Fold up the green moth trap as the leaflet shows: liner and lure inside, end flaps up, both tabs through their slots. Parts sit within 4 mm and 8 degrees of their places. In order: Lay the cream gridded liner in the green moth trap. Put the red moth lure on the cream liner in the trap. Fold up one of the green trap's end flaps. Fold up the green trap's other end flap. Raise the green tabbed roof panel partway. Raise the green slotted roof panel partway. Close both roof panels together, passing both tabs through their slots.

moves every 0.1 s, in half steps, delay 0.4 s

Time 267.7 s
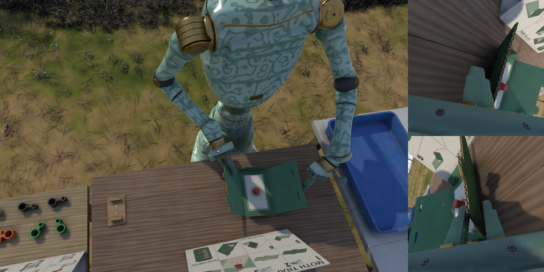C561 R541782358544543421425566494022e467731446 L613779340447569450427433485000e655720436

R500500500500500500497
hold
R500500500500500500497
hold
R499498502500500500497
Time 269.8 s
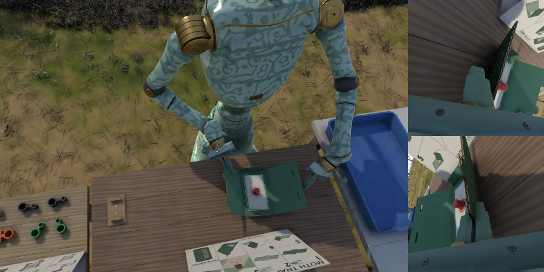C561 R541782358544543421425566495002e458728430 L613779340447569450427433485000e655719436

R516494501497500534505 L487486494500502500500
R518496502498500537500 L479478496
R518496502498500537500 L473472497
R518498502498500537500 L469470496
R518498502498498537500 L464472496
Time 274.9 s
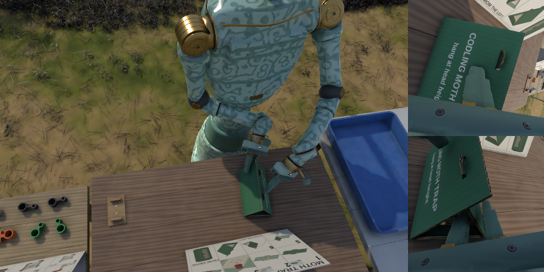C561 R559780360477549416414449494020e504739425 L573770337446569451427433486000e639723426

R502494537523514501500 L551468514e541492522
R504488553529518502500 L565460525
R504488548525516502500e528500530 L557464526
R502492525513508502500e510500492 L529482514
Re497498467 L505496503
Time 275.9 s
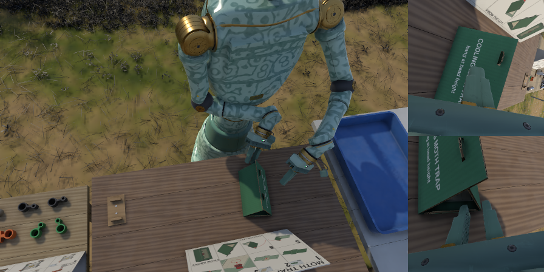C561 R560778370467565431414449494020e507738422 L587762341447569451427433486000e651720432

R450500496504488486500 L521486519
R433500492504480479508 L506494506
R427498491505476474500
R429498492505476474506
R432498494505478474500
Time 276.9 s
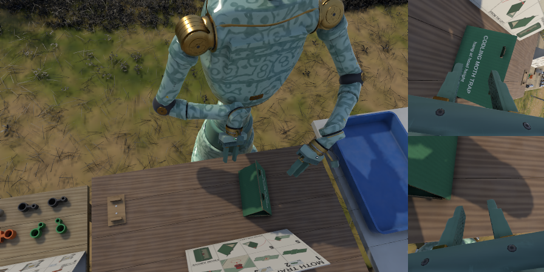C561 R537777372498581441408475469039e469732413 L596756348447569451427433486040e661717439

hold
hold
hold
hold
hold
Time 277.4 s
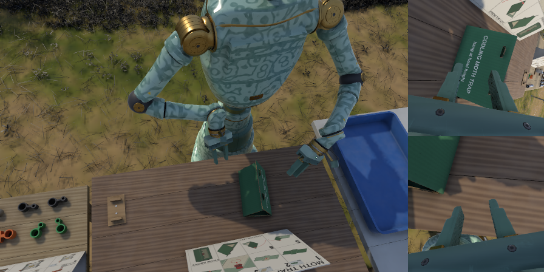C561 R530777371518581445411490455039e449717405 L596756348447569451427433486040e661717439

hold
hold
hold
hold
hold
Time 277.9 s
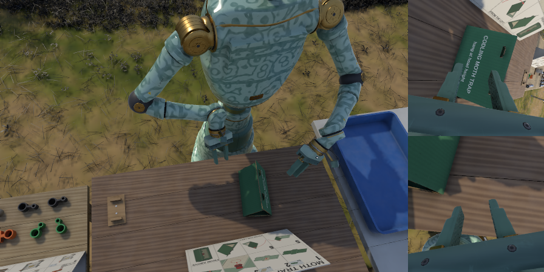C561 R530777371518581445411490456039e449717405 L596756348447569451427433486040e660717439

hold
hold
hold
hold
hold
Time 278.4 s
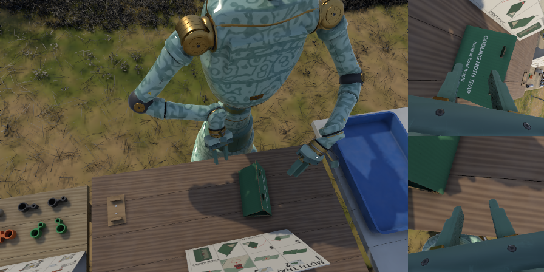C561 R530777371518581445411490456039e449717405 L596756348447569451427433486040e660717439

done
